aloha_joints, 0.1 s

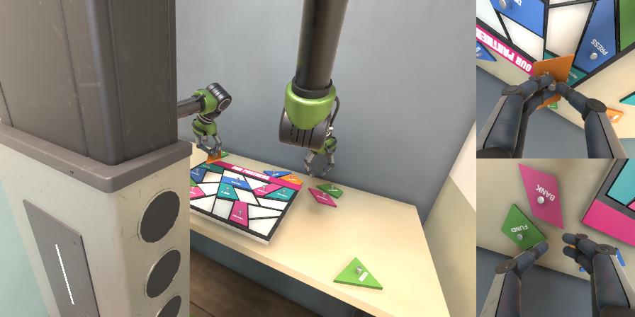R joints -7 18 71 -37 -76 -106, 605 -216 875, -1 2 -100, -48 88 2, 21, tips 0 -19 145, 12 18 146, -12 18 146. L joints -15 -7 107 -31 -107 -46, 456 181 910, 37 -5 -93, -46 86 -24, 0, tips 0 8 145, 12 -12 147, -12 -7 147. Torso joints 744. Base. Camera -284 -296 1267, 83 40 -40, 46 -88 8
[-0.265, -0.121, 1.875, -0.536, -1.872, -0.799, 0.00, 0.000, 0.008, 0.145, 0.012, -0.012, 0.147, -0.012, -0.007, 0.147, -0.129, 0.318, 1.241, -0.649, -1.330, -1.853, 0.16, 0.000, -0.019, 0.145, 0.012, 0.018, 0.146, -0.012, 0.018, 0.146, 0.744, 0.000, 0.000, 0.000]

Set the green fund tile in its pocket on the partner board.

[-0.345, -0.010, 1.702, -0.672, -1.770, -1.308, 0.00, 0.000, 0.005, 0.144, 0.012, -0.009, 0.146, -0.012, -0.006, 0.146, 0.016, 0.333, 1.199, -0.508, -1.022, -2.287, 0.17, 0.000, -0.019, 0.145, 0.012, 0.019, 0.146, -0.012, 0.018, 0.146, 0.744, 0.000, 0.000, 0.000]
